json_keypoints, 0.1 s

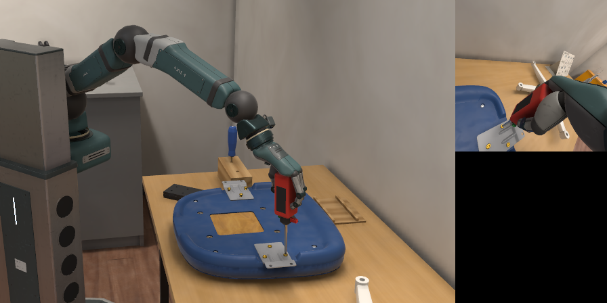R 13 -742 218, 11 -5 -99, -24 -97 2, 36, tips 15 20 124, 22 70 125, 5 72 125. Base. Camera -1139 -1267 787, 81 48 -34, 52 -85 3
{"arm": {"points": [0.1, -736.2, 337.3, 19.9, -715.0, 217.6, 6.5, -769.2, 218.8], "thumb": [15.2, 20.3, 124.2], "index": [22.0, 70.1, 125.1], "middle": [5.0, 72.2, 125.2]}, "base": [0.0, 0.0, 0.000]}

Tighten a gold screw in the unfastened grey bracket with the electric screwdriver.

{"arm": {"points": [7.2, -737.8, 340.5, 20.0, -722.4, 220.5, 12.5, -762.0, 221.4], "thumb": [25.0, 58.7, 110.0], "index": [20.0, 44.7, 116.0], "middle": [4.8, 56.7, 120.0]}, "base": [0.1, 0.0, 0.001]}
